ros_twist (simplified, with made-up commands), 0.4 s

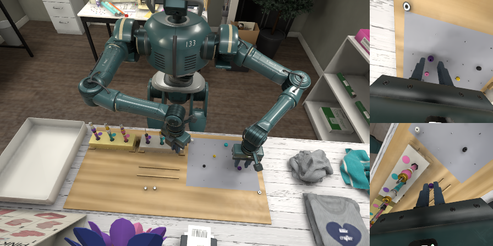R 419 30 908, 0 0 -100, 57 82 1, 12. L 442 313 856, 0 0 -100, 0 -100 0, 32. Base. Camera 886 74 1647, -64 -2 -77, -6 100 3

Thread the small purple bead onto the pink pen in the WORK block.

right_twist: {linear: {x: -0.015, y: -0.003, z: 0.078}, angular: {x: -0.01, y: 0.00, z: -1.31}}
right_gripper: {position: 0.009}
left_twist: {linear: {x: 0.000, y: 0.000, z: 0.000}, angular: {x: 0.00, y: 0.00, z: 0.00}}
left_gripper: {position: 0.032}
cmd_vel: {linear: {x: 0.000, y: 0.000}, angular: {z: 0.000}}
